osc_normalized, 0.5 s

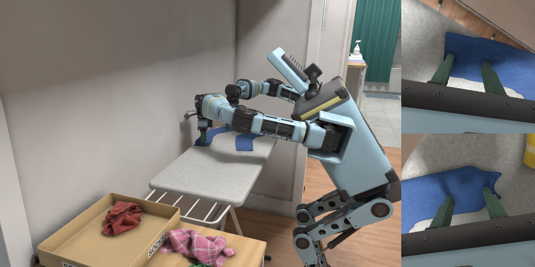R 562 -162 894, -1 1 -100, -70 -72 0, 52. L 648 112 894, 1 0 -100, 20 -98 1, 50. Base. Camera 168 1583 1466, 30 -90 -33, -95 -32 -1

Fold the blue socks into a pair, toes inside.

[0.006, 0.006, -0.007, 0.003, 0.005, -0.001, 0.18, -0.001, -0.006, -0.010, 0.004, -0.007, 0.000, 0.17, 0.000, 0.000, 0.000]
